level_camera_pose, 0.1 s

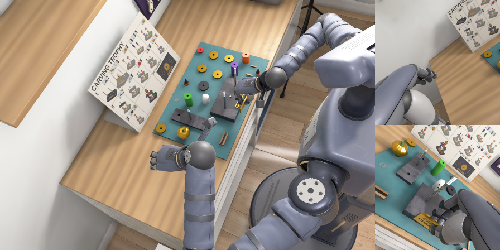R 65 1211 711, 0 100 0, -91 0 41, 0, tips 15 39 124, 23 55 125, 6 54 126, -10 41 58, -22 41 52. L -160 952 362, 0 100 0, 91 0 -42, 96, tips 15 12 123, 21 -106 124, 4 -106 125, -13 -107 122, -28 -104 102. Base. Camera 2114, -12 88 45, 99 13 0
R516803428500600500409500541000t500500500i500500500m500500500r500500500l500500500 L460738340500600500591500458096t500500500i500500500m500500500r500500500l500500500 B500500500

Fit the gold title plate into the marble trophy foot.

R514804437500600500409500542000t502518493i498492497m499491495r500501498l500501498
